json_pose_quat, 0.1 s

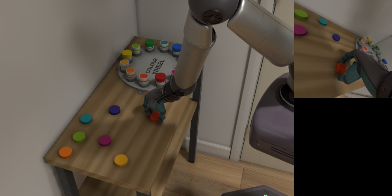R 484 90 18, 0 0 -100, 96 -27 0, 36, tips 15 20 124, 24 72 125, 6 72 125, -10 40 65, -21 39 59. Base. Camera 11 785 848, 44 -60 -66, -83 -56 -4
{"arm": {"position": [0.484, 0.090, 0.018], "rotation": [0.002, 0.796, 0.606, 0.000], "gripper": 0.036, "thumb": [0.015, 0.020, 0.124], "index": [0.024, 0.072, 0.125], "middle": [0.006, 0.072, 0.125], "ring": [-0.010, 0.040, 0.065], "little": [-0.021, 0.039, 0.059]}, "base": [0.000, 0.000, 0.000]}

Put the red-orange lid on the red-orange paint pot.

{"arm": {"position": [0.496, 0.080, 0.058], "rotation": [0.004, 0.801, 0.599, -0.009], "gripper": 0.020, "thumb": [0.016, 0.036, 0.121], "index": [0.023, 0.065, 0.124], "middle": [0.006, 0.064, 0.122], "ring": [-0.010, 0.040, 0.062], "little": [-0.021, 0.039, 0.057]}}
